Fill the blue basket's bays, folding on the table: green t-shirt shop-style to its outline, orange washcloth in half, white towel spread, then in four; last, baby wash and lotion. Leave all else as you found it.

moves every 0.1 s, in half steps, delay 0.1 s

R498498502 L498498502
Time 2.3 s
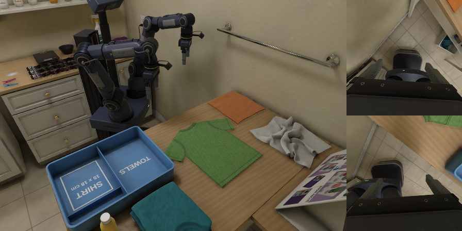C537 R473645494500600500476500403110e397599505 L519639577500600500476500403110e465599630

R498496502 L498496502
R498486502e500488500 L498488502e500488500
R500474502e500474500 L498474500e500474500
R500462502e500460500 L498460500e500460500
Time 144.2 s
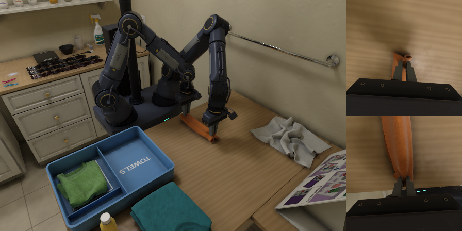C537 R515670482500600500419500441009e456561487 L544670443500600500419500441008e547571510

R473450479 L473450479
R467450476 L467450474
R458456470 L458454470
R452460467 L454460466
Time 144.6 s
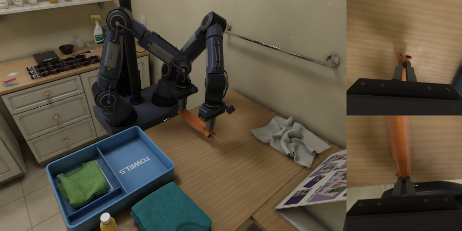C537 R510660477500600500419500441009e447556483 L538660439500600500419500441008e544569510

R450466463 L450466461
R446470459 L446470457
R441476455 L441476455
R442480457 L444478457e484512459
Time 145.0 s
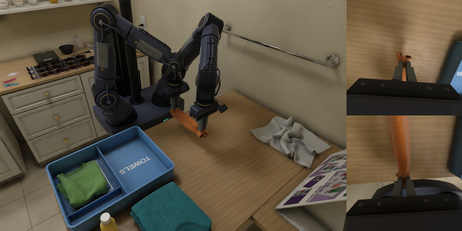C537 R499653469500600500419500441009e435553477 L528653431500600500419500441008e540568505

R462488472 L462488472
R485494491
L498498502
hold
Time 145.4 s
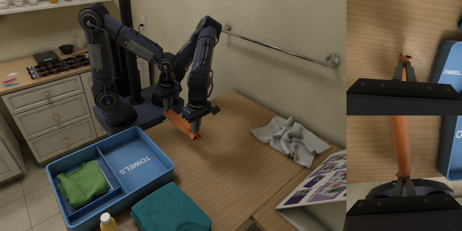C537 R493651464500600500419500441009e426552473 L521651426500600500419500441008e537570499

hold
hold
hold
hold
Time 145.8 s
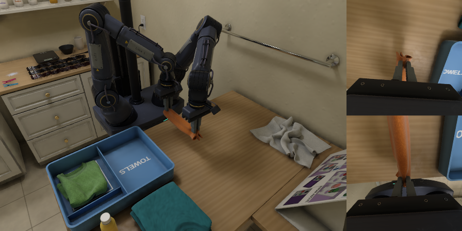C537 R493651464500600500419500441009e426552473 L521651426500600500419500441008e537570499

hold
hold
hold
R487496491 L487496491
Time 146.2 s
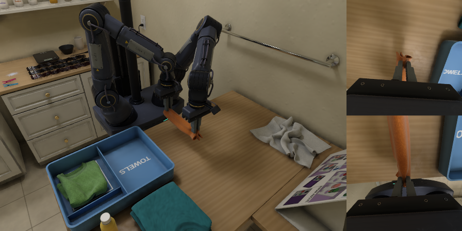C537 R493651464500600500419500441009e426552473 L521651426500600500419500441008e537570499

R475494479 L477494479
R464492472e467498488 L466492472
R462492468 L462492468
R458492466 L458492464
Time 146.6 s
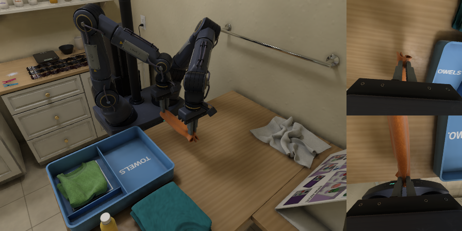C537 R488650460500600500419500441009e422552471 L516650421500600500419500441008e535571496

R454492462 L454492462
R450492461 L450492459
R448492457 L448492457
R445492455 L445492453
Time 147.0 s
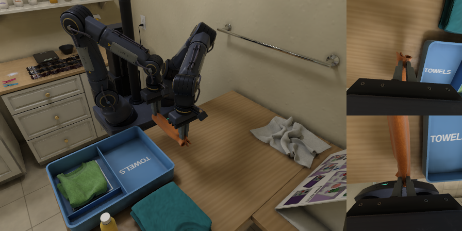C537 R478648452500600500419500441009e412552466 L507648413500600500419500441008e530574488

R445492453 L445492453
R443496453 L445496451
R441498451 L443498451
R441502451 L441502451
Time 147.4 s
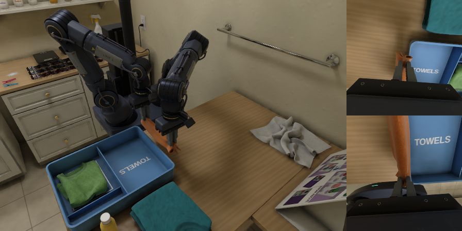C537 R467647441500600500419500441009e400555461 L495647403500600500419500441008e521579478

R443506453 L443506451
R445514453 L445514451
R449520455 L449522455
R454530460 L454530460
